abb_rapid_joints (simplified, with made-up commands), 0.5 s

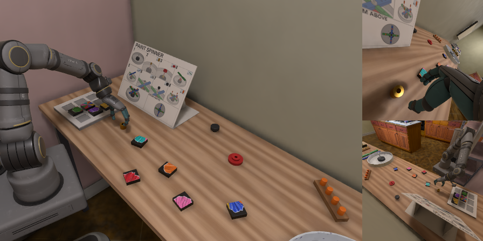R joints -76 21 -41 112 -25 61 111, 402 152 905, -3 -1 -100, 48 -88 -1, 50, tips 12 8 105, 17 70 105, 4 71 106. Torso joints 498. Base. Camera 139 -712 1556, 44 67 -60, 85 -53 2
MoveAbsJ [-76.5,21.4,-41.4,111.5,-25.1,61.4,111.2], v10, fine, tool0;
g_MoveTo 50.5;
Set_thumb [12.4,7.8,104.6];
Set_index [17.3,70.4,105.2];
Set_middle [3.7,71.3,105.5];
Set_torso [497.9];
Set_base [0.0,0.0,0.0];

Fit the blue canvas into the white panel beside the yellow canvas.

MoveAbsJ [-63.3,10.7,-51.3,124.7,-40.4,39.4,93.2], v300, fine, tool0;
g_MoveTo 50.3;
Set_thumb [12.4,8.1,104.6];
Set_index [17.2,70.7,105.2];
